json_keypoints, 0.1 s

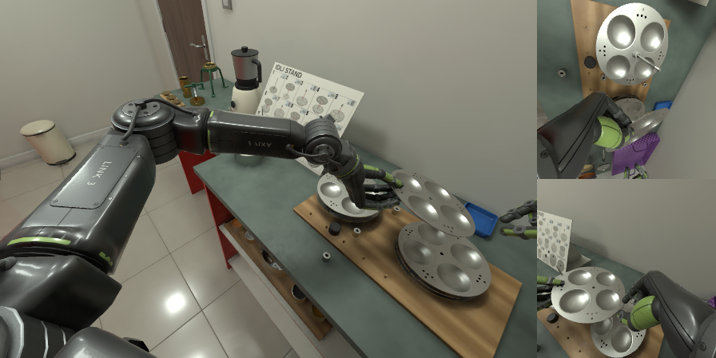R 459 -289 223, 16 54 -83, 96 -27 1, 5, tips 15 32 124, 15 61 125, 6 44 74, -10 40 66, -22 39 60. L 520 -115 197, 27 -96 -11, -3 -12 99, 0, tips 15 -39 124, 18 -51 126, 4 -51 125, -12 -54 120, -27 -48 109. Base. Camera 101 26 546, 68 25 -68, 34 -94 0
{"right": {"points": [439.7, -353.1, 322.3, 446.7, -285.3, 222.7, 471.1, -292.1, 223.1], "thumb": [15.3, 32.0, 124.3], "index": [15.5, 60.9, 125.2], "middle": [6.4, 43.7, 74.1], "ring": [-10.1, 40.2, 65.7], "little": [-21.6, 39.0, 59.5]}, "left": {"points": [487.0, -0.7, 209.6, 519.3, -116.6, 206.9, 519.9, -114.3, 187.0], "thumb": [14.7, -39.4, 123.6], "index": [18.0, -51.3, 125.6], "middle": [3.8, -50.5, 125.1], "ring": [-12.4, -53.8, 120.4], "little": [-27.2, -48.0, 109.0]}, "base": [0.0, 0.0, 0.000]}

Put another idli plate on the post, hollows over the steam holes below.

{"right": {"points": [439.8, -353.4, 322.0, 446.7, -285.5, 222.5, 471.6, -292.5, 222.8], "thumb": [14.7, 31.7, 124.9], "index": [15.1, 61.5, 125.3], "middle": [6.4, 43.6, 74.1], "ring": [-10.1, 40.2, 65.8], "little": [-21.4, 39.0, 59.6]}, "left": {"points": [505.1, 39.2, 223.7, 537.3, -76.6, 231.2, 538.8, -75.7, 211.2], "thumb": [19.7, -66.0, 110.7], "index": [19.3, -34.6, 118.5], "middle": [4.8, -42.2, 120.7], "ring": [-12.4, -53.3, 120.3], "little": [-27.8, -48.7, 108.9]}, "base": [-0.1, 0.0, 0.000]}
